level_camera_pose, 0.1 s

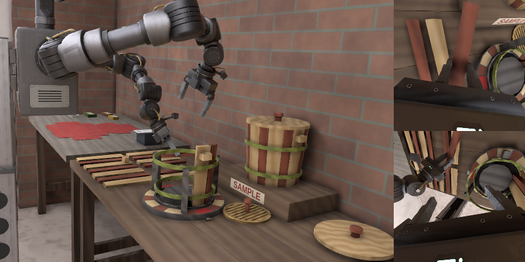R -7 181 1397, -31 91 29, 69 42 -58, 110. L -64 409 1556, 58 81 -6, 13 -16 -98, 31. Base. Camera 1311, 1 20 98, 100 -6 0
R498545599469591529569542442110 L484602639558581494513484402031 B500500500

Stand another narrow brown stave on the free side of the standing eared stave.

R491542614460584537563554444110 L478594642565570471483477404000
